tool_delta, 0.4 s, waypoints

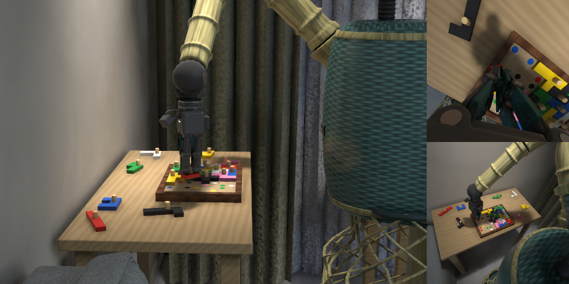R -60 408 1527, 0 100 -1, -27 1 96, 6. Camera 502, 0 22 98, 100 0 0

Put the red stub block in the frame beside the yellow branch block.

R507575503500499424494
